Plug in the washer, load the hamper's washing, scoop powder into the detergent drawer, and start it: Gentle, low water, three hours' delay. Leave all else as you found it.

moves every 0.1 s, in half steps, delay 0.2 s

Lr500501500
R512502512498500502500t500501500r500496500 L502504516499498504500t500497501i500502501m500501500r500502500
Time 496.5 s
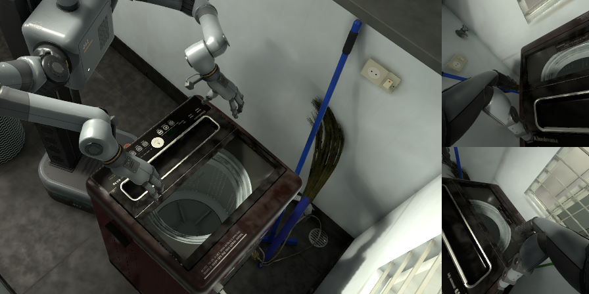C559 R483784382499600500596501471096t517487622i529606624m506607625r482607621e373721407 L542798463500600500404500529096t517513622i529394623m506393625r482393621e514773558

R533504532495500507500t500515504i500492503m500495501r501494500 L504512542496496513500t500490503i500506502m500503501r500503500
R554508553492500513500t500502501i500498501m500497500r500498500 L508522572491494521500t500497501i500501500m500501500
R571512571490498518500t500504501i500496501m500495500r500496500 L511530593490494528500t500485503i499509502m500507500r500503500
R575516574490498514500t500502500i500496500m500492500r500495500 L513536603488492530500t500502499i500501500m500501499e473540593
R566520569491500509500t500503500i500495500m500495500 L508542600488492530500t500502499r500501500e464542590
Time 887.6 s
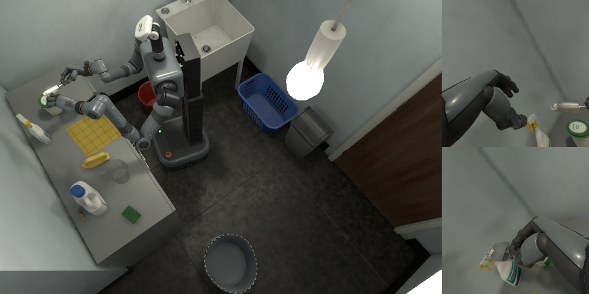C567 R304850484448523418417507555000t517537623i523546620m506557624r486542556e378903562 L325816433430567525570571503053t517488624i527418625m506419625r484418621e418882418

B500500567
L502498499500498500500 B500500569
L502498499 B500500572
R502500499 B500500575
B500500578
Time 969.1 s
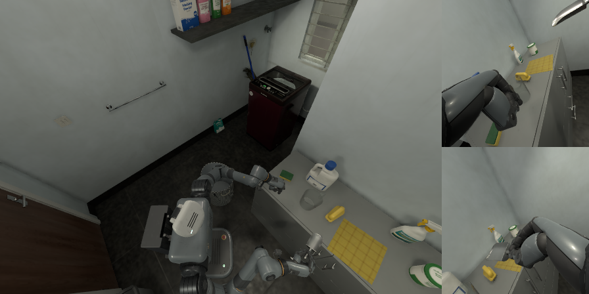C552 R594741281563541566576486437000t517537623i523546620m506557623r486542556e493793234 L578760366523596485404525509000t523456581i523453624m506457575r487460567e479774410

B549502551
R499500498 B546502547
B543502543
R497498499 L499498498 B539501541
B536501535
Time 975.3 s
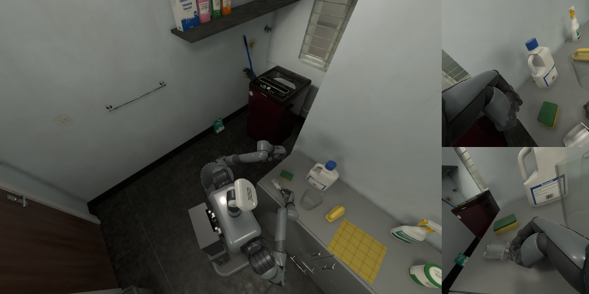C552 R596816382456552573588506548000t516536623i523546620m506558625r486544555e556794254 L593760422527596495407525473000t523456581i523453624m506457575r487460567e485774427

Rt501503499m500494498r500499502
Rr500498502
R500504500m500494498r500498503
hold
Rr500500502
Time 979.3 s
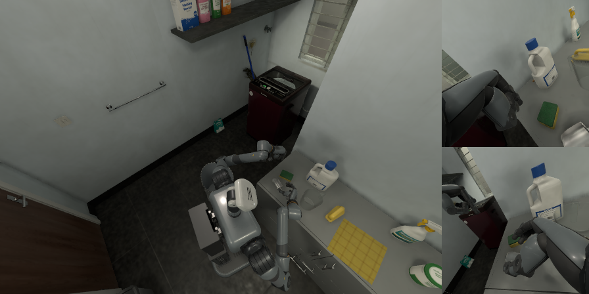C552 R589780374457553573588506548057t517510624i527583625m506583625r487540566e560791249 L593760422527596495407525473000t523456581i523453624m506457575r487460567e485774427

Rt500483499i502516500m500517500
R500500500t500486498i501513498m500514499
Ri501508498
hold
hold
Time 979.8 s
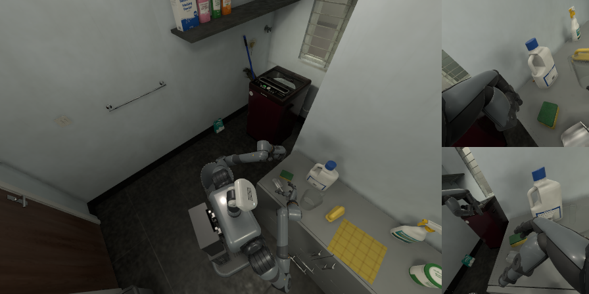C552 R588779373456553573587506548096t517488622i529605623m506606624r487540566e560791248 L593760422527596495407525473000t523456581i523453624m506457575r487460567e485774427

hold
hold
Lt500499504i500495502m500500502
Lt499503520i502479504m500497515r500501508
Lt496523539i503464504m500483536r500494531
Lt495546537i504455500m500452545r498464551
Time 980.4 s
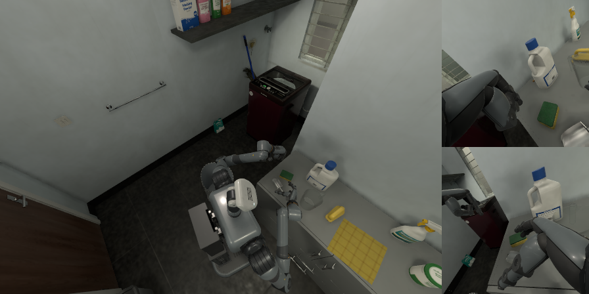C552 R588779373456553573587506548096t517487622i529606623m506607624r487540566e560791248 L593760422527596495407525473000t523456583i524450625m506457577r487460567e485774427

Lt495549520i504459496m500442531r495436543
Lt497536503i503473495m500460512r496449522
Lm500479500r497467501
Lr499487498
hold
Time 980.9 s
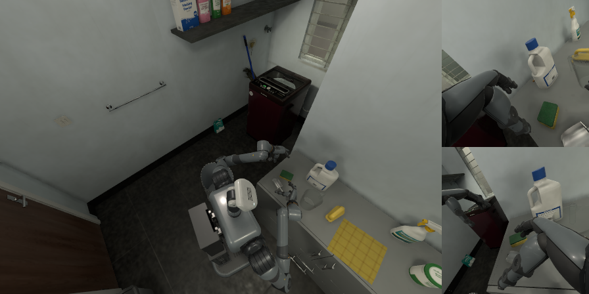C552 R588779373456553573587506548096t517487622i529606623m506607624r487540566e560791248 L593760422527596495407525473094t517509623i529397624m506399625r483403623e485774427

Li500499500m500498500
hold
hold
hold
hold
hold
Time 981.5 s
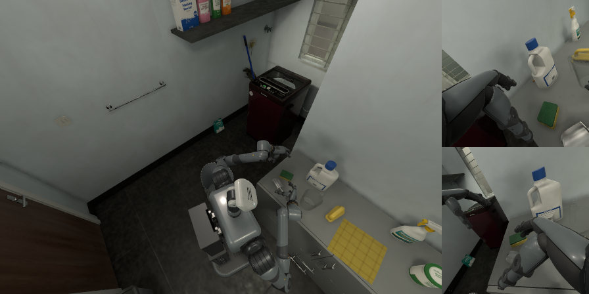C552 R588779373456553573587506548096t517487622i529606623m506607624r487540566e560791248 L593760422527596495407525473096t517512622i529395624m506393624r482394621e485774427

hold
hold
hold
hold
hold
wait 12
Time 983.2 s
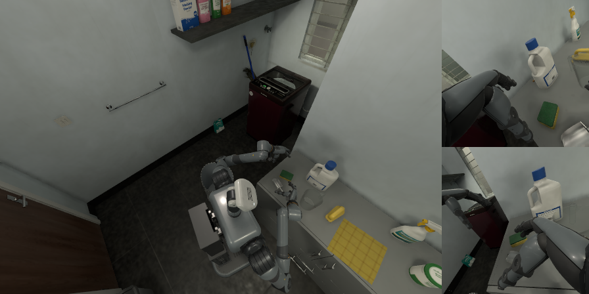C552 R588779373456553573587506548096t517487622i529606623m506607624r487540566e560791248 L593760422527596495407525473096t517512622i529395624m506393624r482394621e485774427

hold
hold
hold
hold
hold
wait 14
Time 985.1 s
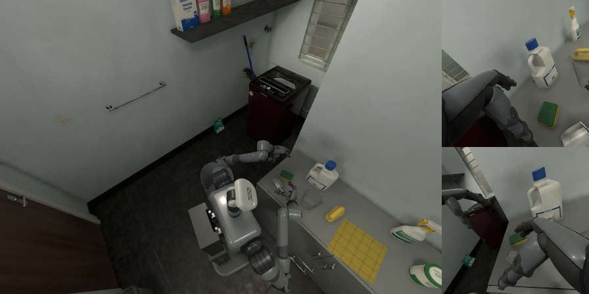C552 R588779373456553573587506548096t517487622i529606623m506607624r487540566e560791248 L593760422527596495407525473096t517512622i529395624m506393624r482394621e485774427

hold
hold
hold
hold
hold
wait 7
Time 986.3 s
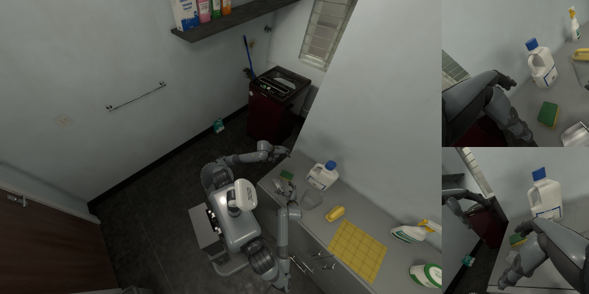C552 R588779373456553573587506548096t517487622i529606623m506607624r487540566e560791248 L593760422527596495407525473096t517512622i529395624m506393624r482394621e485774427

hold
hold
hold
hold
hold
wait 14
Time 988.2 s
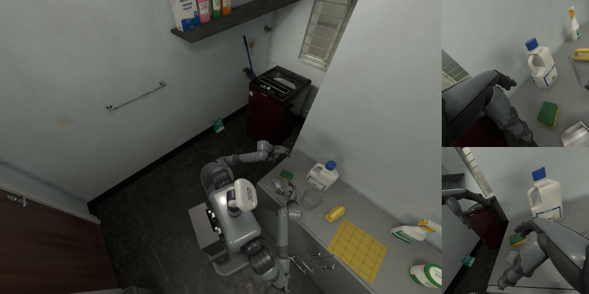C552 R588779373456553573587506548096t517487622i529606623m506607624r487540566e560791248 L593760422527596495407525473096t517512622i529395624m506393624r482394621e485774427

hold
hold
hold
hold
hold
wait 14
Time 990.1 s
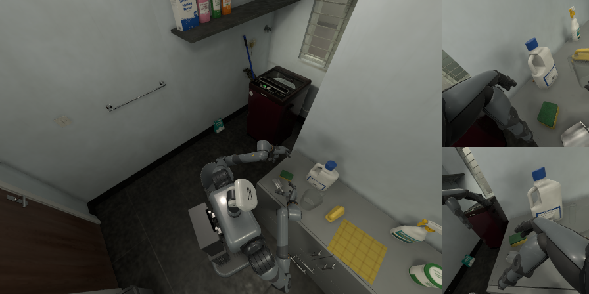C552 R588779373456553573587506548096t517487622i529606623m506607624r487540566e560791248 L593760422527596495407525473096t517512622i529395624m506393624r482394621e485774427

hold
hold
hold
hold
hold
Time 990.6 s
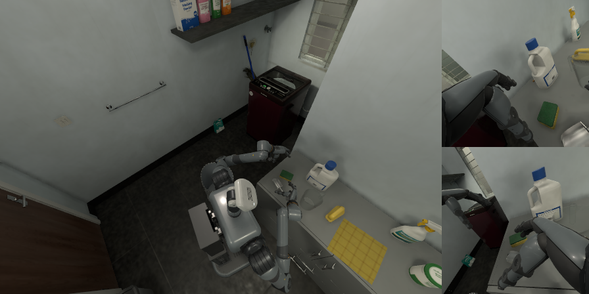C552 R588779373456553573587506548096t517487622i529606623m506607624r487540566e560791248 L593760422527596495407525473096t517512622i529395624m506393624r482394621e485774427

hold
hold
hold
hold
hold
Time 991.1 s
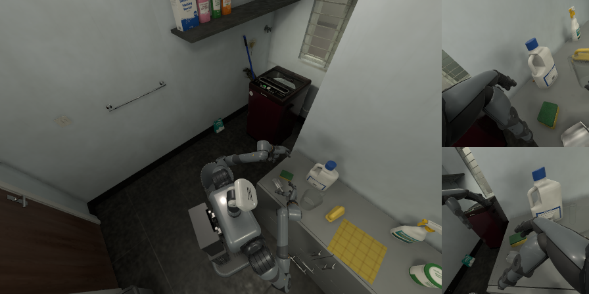C552 R588779373456553573587506548096t517487622i529606623m506607624r487540566e560791248 L593760422527596495407525473096t517512622i529395624m506393624r482394621e485774427

done
